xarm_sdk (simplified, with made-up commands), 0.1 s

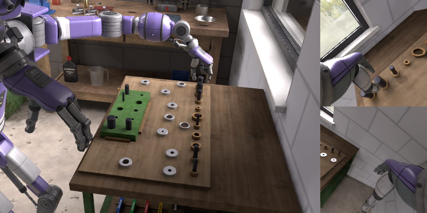R 457 -337 325, 0 0 -100, 100 0 0, 96, tips 15 -12 123, 21 106 124, 4 106 125, -13 107 122. L 660 465 95, 0 -1 -100, -100 8 0, 23, tips 15 -20 125, 16 -73 126, 6 -43 74, -10 -40 66. Base. Camera 742 -783 690, -17 84 -51, 97 22 4
right.set_servo_cartesian([457.0, -337.4, 325.5, 180.0, 0.0, 90.0])
right.set_gripper_position(850)
right.move_thumb(14.9, -12.0, 123.1)
right.move_index(21.1, 105.6, 124.2)
right.move_middle(3.9, 106.3, 125.3)
right.move_ring(-12.6, 106.7, 121.6)
left.set_servo_cartesian([660.3, 465.4, 95.1, 180.0, -0.3, -94.8])
left.set_gripper_position(204)
left.move_thumb(15.0, -20.3, 124.6)
left.move_index(15.5, -73.3, 125.6)
left.move_middle(6.1, -43.2, 74.0)
left.move_ring(-10.2, -40.4, 65.7)
base.move(0.0, 0.0, 0.0)

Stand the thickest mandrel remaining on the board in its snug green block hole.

right.set_servo_cartesian([457.1, -337.3, 325.3, 180.0, 0.0, 90.0])
left.set_servo_cartesian([660.3, 465.4, 78.1, 180.0, -0.4, -94.8])
left.set_gripper_position(132)
left.move_thumb(15.0, -27.2, 124.6)
left.move_index(14.5, -68.4, 125.6)
left.move_middle(6.1, -43.2, 73.5)
left.move_ring(-10.2, -40.4, 65.8)
